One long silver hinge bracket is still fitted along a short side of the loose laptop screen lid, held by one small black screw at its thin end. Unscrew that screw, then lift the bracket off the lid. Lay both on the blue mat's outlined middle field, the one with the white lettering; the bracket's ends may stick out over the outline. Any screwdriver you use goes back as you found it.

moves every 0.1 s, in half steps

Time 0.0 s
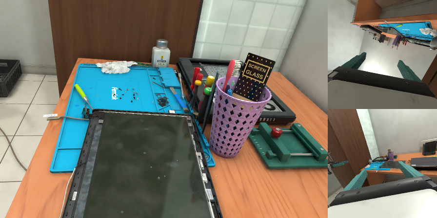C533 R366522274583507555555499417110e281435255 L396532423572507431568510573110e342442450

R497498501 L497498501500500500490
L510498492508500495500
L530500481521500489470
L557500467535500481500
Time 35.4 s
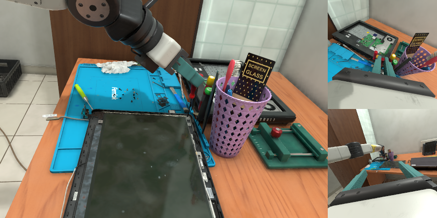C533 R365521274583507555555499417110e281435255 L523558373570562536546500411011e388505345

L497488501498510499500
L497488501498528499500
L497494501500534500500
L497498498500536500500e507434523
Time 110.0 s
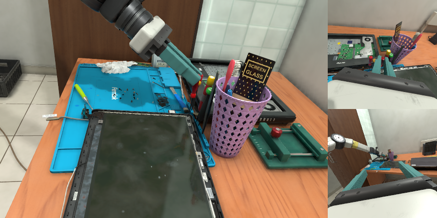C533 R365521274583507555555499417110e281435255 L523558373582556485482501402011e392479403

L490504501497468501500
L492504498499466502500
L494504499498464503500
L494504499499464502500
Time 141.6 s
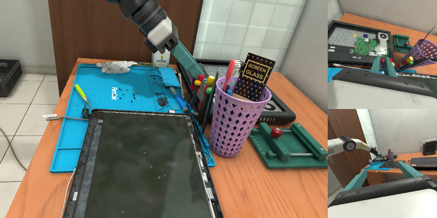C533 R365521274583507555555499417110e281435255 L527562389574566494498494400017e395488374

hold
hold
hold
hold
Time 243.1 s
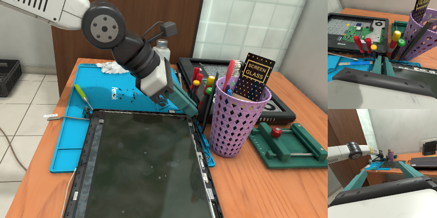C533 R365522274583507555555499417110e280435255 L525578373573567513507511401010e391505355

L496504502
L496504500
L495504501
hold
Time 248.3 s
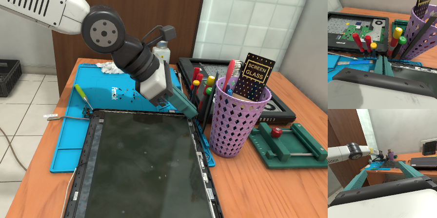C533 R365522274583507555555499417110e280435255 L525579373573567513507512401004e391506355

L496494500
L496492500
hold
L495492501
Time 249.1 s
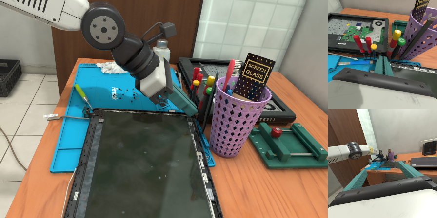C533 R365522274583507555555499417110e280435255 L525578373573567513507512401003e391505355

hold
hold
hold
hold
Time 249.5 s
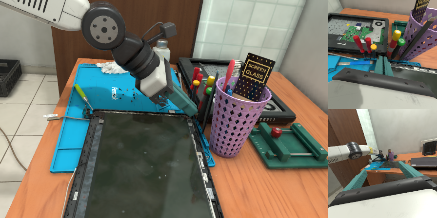C533 R365522274583507555555499417110e280435255 L525578373573567513507512401003e391505355

hold
hold
hold
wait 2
L495498501500500500506
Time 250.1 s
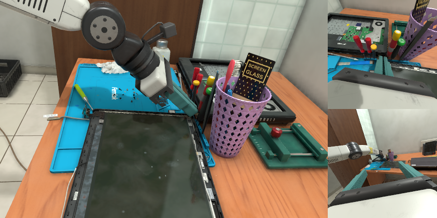C533 R365522274583507555555499417110e280435255 L525578373573567513507512401003e391505355

hold
L497496501
L497496501
hold
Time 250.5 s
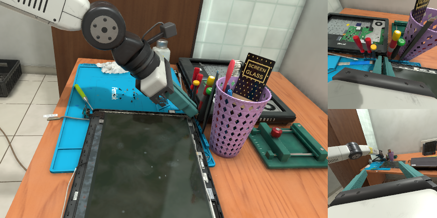C533 R365522274583507555555499417110e280435255 L525578373573567513507512401009e391505355

L495502501
L496504500
L497504501
L496502502
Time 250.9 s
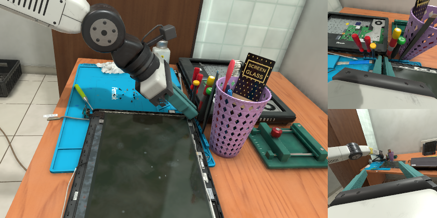C533 R365522274583507555555499417110e280435255 L525579373573567513507512401009e391506355

hold
hold
L497498501
L497498501500500500503
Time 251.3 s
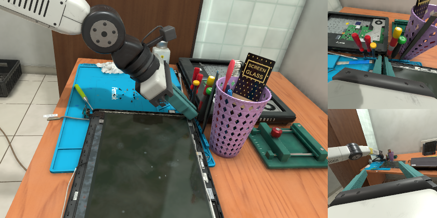C533 R365522274583507555555499417110e280435255 L525580373573567513507512401009e391506355

L495498501500500500503
L495498501498500499503
L496498502498500499503
L496496502500500500495
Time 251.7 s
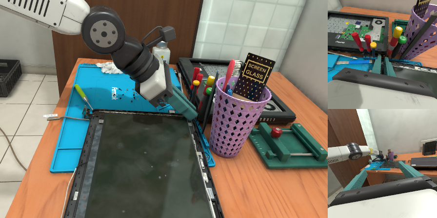C533 R365522274583507555555499417110e280435255 L525580373573567513507511401012e391506355

hold
hold
hold
hold
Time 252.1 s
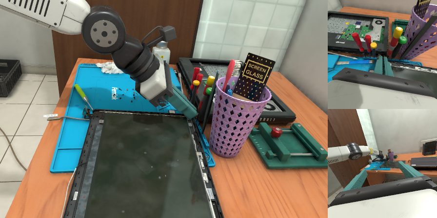C533 R365522274583507555555499417110e280435255 L525580373573567513507511401004e391506355

hold
hold
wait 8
L495494501
hold
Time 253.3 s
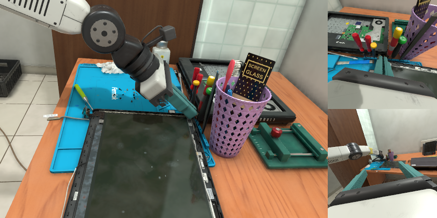C533 R365522274583507555555499417110e280435255 L525579373573567513507511401004e391506355

L497492501
L497492501
L495492501
L495492501
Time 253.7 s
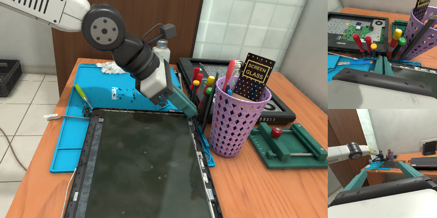C533 R365522274583507555555499417110e280435255 L524579373573568513507511401004e391505355

hold
hold
hold
hold
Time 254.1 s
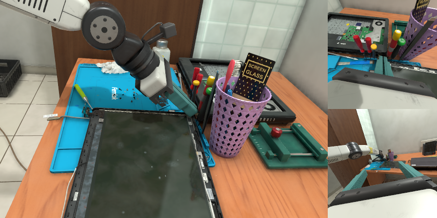C533 R365522274583507555555499417110e280435255 L524578373573567513507511401003e391504355

hold
hold
hold
hold
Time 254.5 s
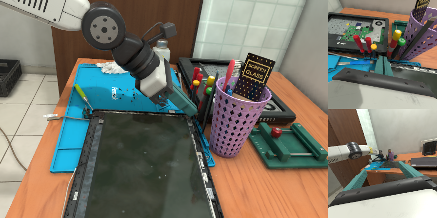C533 R365522274583507555555499417110e280435255 L524578373573567513507511401003e391504355

hold
hold
hold
hold
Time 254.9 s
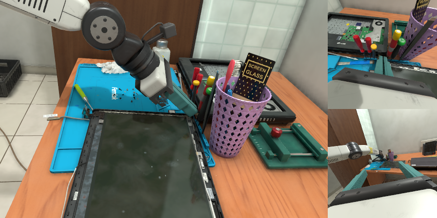C533 R365522274583507555555499417110e280435255 L524578373573567513507511401003e391505355

hold
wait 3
L496496500500500500507
hold
hold
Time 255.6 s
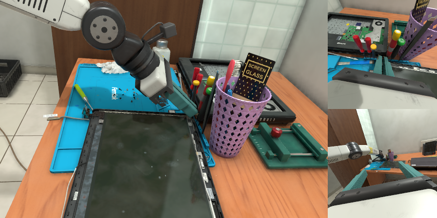C533 R365522274583507555555499417110e280435255 L524578373573568513507511401010e391504355

L496498502
hold
L496500502
L495502501
L495502501
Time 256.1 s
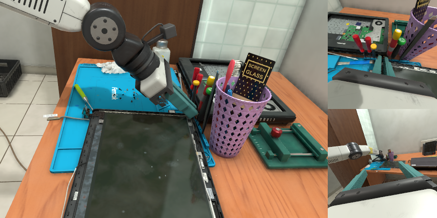C533 R365522274583507555555499417110e280435255 L524579373573568513507511401010e391505355

L497502501
L496502502
L495502501
hold
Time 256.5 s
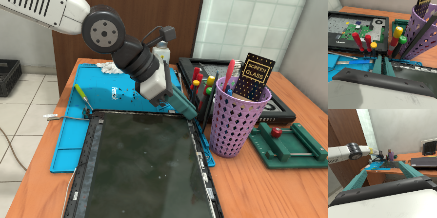C533 R365522274583507555555499417110e280435255 L524580373573568513507511401010e391506355

L497500501
hold
hold
L495498501
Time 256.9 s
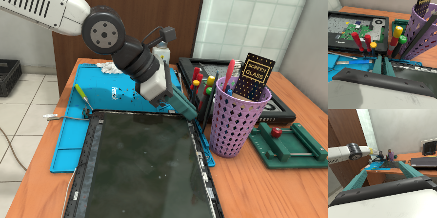C533 R365522274583507555555499417110e280435255 L525580373573568513507511401010e392506356

hold
hold
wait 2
L495498504
hold
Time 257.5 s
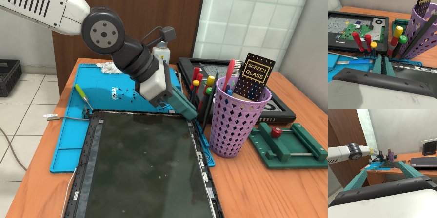C533 R365522274583507555555499417110e280435255 L524580373573568513507511401009e391506355

hold
L496498502
L496498502500500500497
hold
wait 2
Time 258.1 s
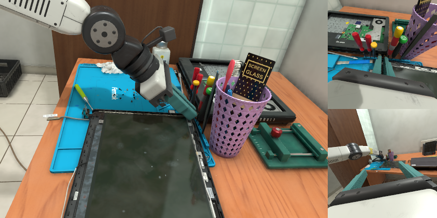C533 R365522274583507555555499417110e280435255 L524580373573568513507511401004e392506356

hold
hold
hold
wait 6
L497496501
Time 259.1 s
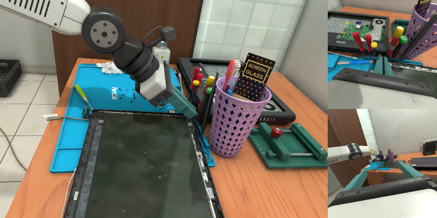C533 R365522274583507555555499417110e280435255 L524580373573568513507511401004e392506356

hold
hold
L496494500
hold
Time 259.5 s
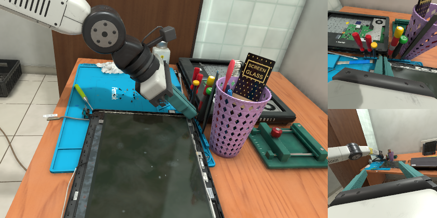C533 R365522274583507555555499417110e280435255 L524580373572568513508511401004e392506356

hold
hold
L496496502
hold
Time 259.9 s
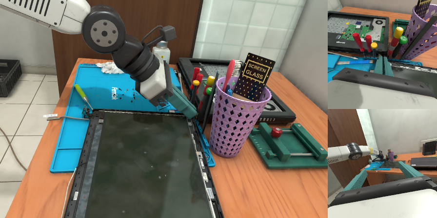C533 R365522274583507555555499417110e280435255 L524580373572568513507511401004e392506356

hold
hold
hold
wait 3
L495496504501496498500
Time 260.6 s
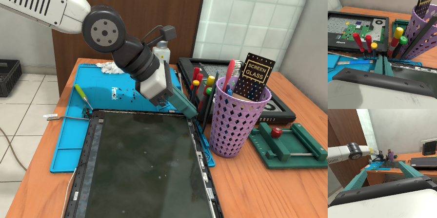C533 R365522274583507555555499417110e280435255 L524580373572568513507511401004e392506356

L495496504500490496500
L495498504501486491500
L495496504502484489500
L495496504502484489500
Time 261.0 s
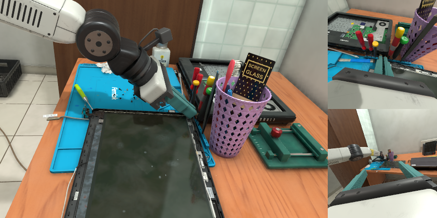C533 R365522274583507555555499417110e280435255 L524580374574564521517511402004e390509351

L496496502501484491500
L496496502502484492500
L495496501502486492500
L495498501501490494500
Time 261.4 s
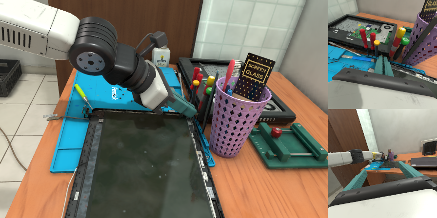C533 R365522274583507555555499417110e280435255 L524579374575559530529511405004e388516348

L496498500500494496500
hold
L496496500501500498500
hold
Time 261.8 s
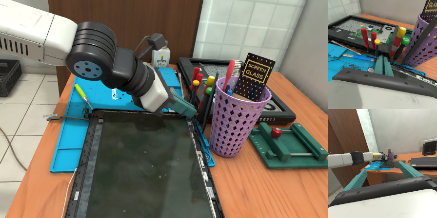C533 R365522274583507555555499417110e280435255 L524579374575557533532511406004e387518348

L496498500
hold
hold
hold
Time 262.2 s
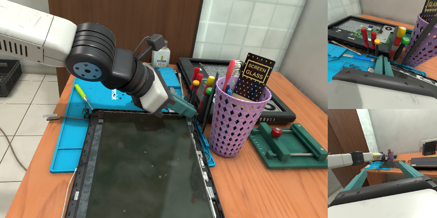C533 R365522274583507555555499417110e280435255 L524579374576557533532511406004e387519348

hold
L496498500
hold
L496500500500500500505
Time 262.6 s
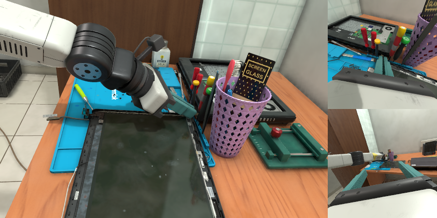C533 R365522274583507555555499417110e280435255 L524580374576557533532511406004e387519348

hold
hold
hold
hold
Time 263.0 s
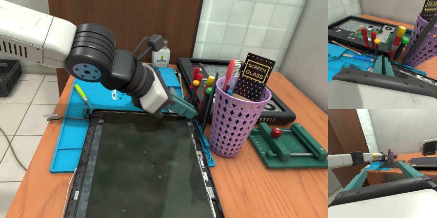C533 R365522274583507555555499417110e280435255 L524580374576557533533512406007e387519348

hold
L497498501
L497496501
L497494501
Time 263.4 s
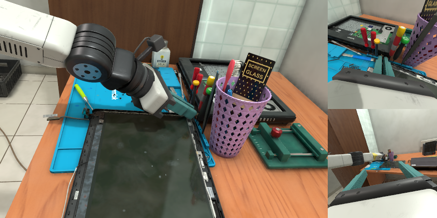C533 R365522274583507555555499417110e280435255 L524580374575557533532512406007e387519348

L497494501499508502500
L498494503499518502500
L498494503498520499500
L496496502500520500500
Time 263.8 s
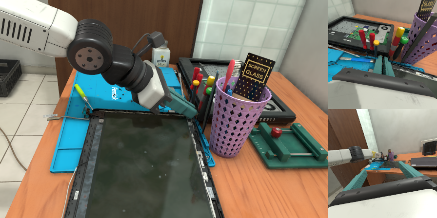C533 R365522274583507555555499417110e280435255 L524579374579557523521511403007e388512347

L495500504499522502500
L492502505499520502500
L491506506501518503500
L493500500501518503500
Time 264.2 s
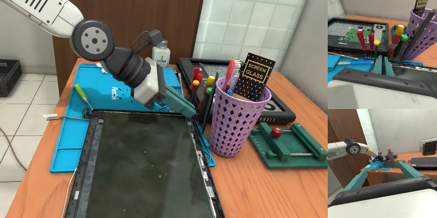C533 R365521274583507555555499417110e280435255 L524580374581558512507512401007e393497359

L494500499499516502500
L497496498499516502500
L497496498499518502500
L498496499500518500500
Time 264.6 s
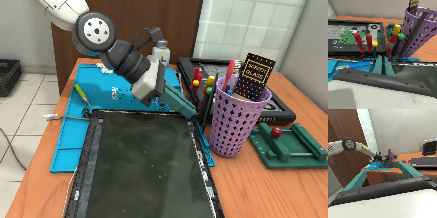C533 R365522274583507555555499417110e280435255 L524579373581558502494512401007e395490374

L497500501499526502500
L495500497499538502500
L497494501499540502500
L499494502499536502500
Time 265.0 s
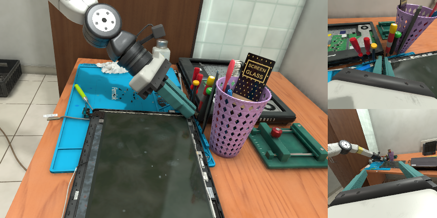C533 R365521274583507555555499417110e280435255 L524579373578560482469512405007e395493394

L497498501500530500500
L495502501498522499500
L495500501497512501500
L495498501500506500500
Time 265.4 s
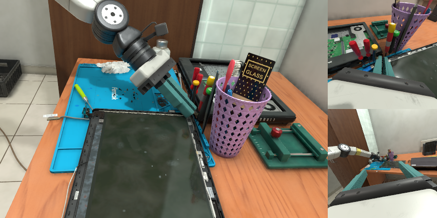C533 R366522274583507555555499417110e280435255 L524579373575560471457511410008e394500402

L496498500500502500500
hold
hold
L497498501
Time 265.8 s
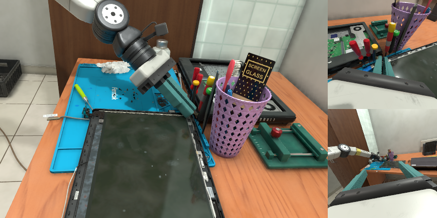C533 R366522275583507555555499417110e280435255 L524580373575560471456511411008e394500403

hold
hold
L498496499
L499498497
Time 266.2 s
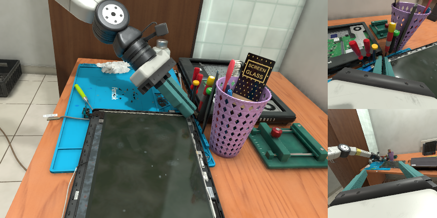C533 R365522274583507555555499417110e280435255 L524580373575560471456511411007e394500402

hold
L497500498
L497498498500500500503
L496496500500500500503
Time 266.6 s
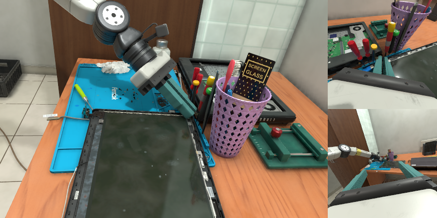C533 R366522274583507555555499417110e280435255 L524580372575560471456511411007e394501402

L496496500500500500503
L497496501500500500503
L497498501500500500496
L496498500
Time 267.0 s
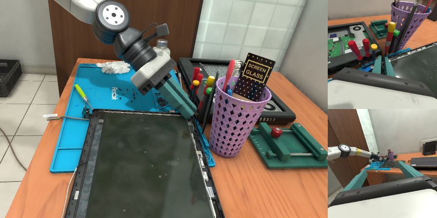C533 R366522274583507555555499417110e280435255 L524580372575560471456511411010e394501402

hold
hold
hold
hold
